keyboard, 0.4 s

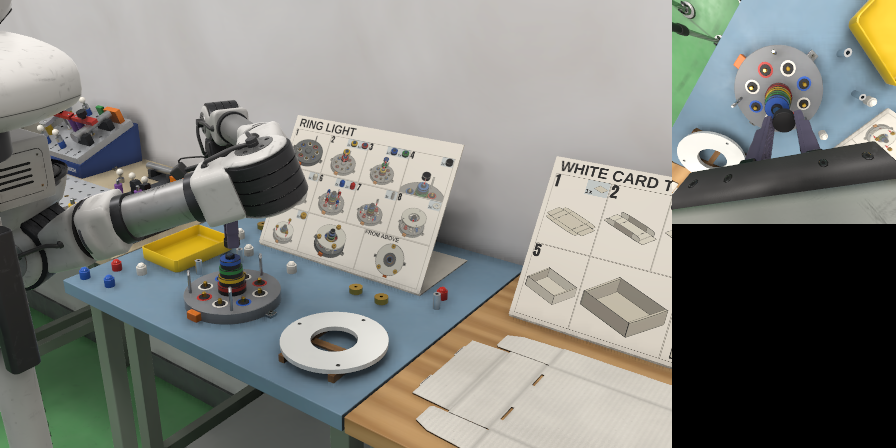R -203 541 1242, 0 100 1, -27 -1 96, 29. Base. Camera 668, -1 38 92, 100 2 0

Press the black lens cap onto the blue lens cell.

> a3 f4 s8 l1 x29
